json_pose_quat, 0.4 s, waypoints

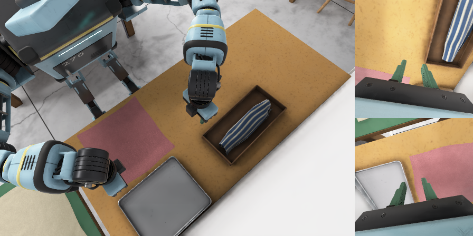R 604 -172 108, 0 -1 -100, -100 1 0, 40. L 605 163 106, -1 1 -100, 100 -2 -1, 40. Base. Camera 811 -64 796, -33 22 -92, 64 77 -4
{"right": {"position": [0.604, -0.172, 0.108], "rotation": [0.002, 0.703, -0.712, 0.004], "gripper": 0.040}, "left": {"position": [0.605, 0.163, 0.106], "rotation": [0.006, -0.713, -0.701, 0.002], "gripper": 0.040}, "base": [0.000, 0.000, 0.000]}

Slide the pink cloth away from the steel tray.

{"left": {"rotation": [0.004, -0.713, -0.701, 0.000]}, "base": [-0.004, -0.049, 0.001]}
